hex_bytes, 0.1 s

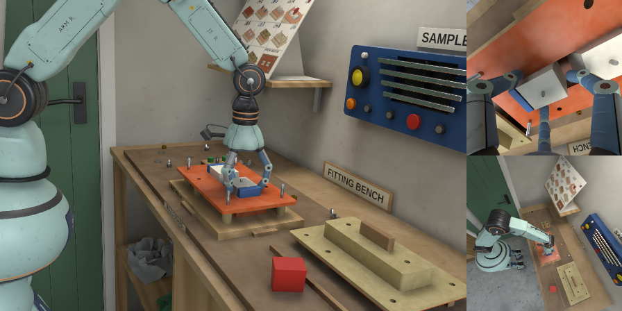R 41 380 1040, 0 100 0, 56 0 83, 76, tips 0 -46 146, 40 23 146, -40 23 146. Base. Camera 475, 2 29 96, 100 -6 0

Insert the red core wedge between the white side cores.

7EE7EE78080080081C91B8008407F37B47CD7F384D7CD7F3800800800
